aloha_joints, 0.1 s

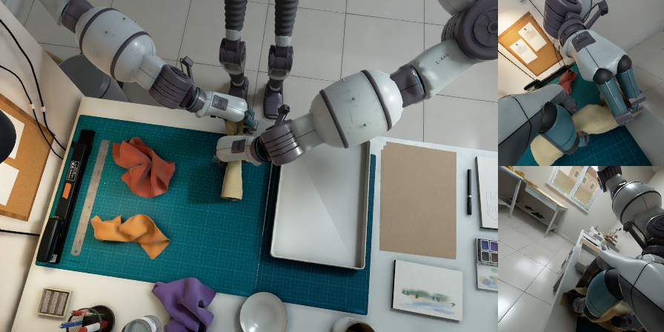R joints 56 46 -74 109 83 -37 -42, 503 1 47, 3 24 -97, 8 97 24, 14, tips 22 41 152, 30 75 154, 6 77 154. L joints 82 37 -97 94 92 -39 -39, 611 5 45, 0 0 -100, -5 100 0, 13, tips 22 -41 153, 29 -74 154, 6 -74 154. Torso joints 529. Base. Camera 924 78 1038, -29 -3 -96, -14 99 1
[1.429, 0.644, -1.696, 1.645, 1.606, -0.680, -0.684, 0.11, 0.022, -0.041, 0.153, 0.029, -0.074, 0.154, 0.006, -0.074, 0.154, 0.979, 0.800, -1.291, 1.901, 1.447, -0.648, -0.732, 0.12, 0.022, 0.041, 0.152, 0.030, 0.075, 0.154, 0.006, 0.077, 0.154, 0.529, 0.000, 0.000, 0.000]

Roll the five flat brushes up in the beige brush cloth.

[1.421, 0.655, -1.692, 1.642, 1.614, -0.680, -0.705, 0.09, 0.022, -0.042, 0.152, 0.029, -0.073, 0.154, 0.006, -0.074, 0.154, 0.984, 0.778, -1.300, 1.895, 1.405, -0.660, -0.688, 0.11, 0.021, 0.041, 0.152, 0.030, 0.075, 0.154, 0.006, 0.078, 0.154, 0.529, 0.000, 0.000, 0.000]
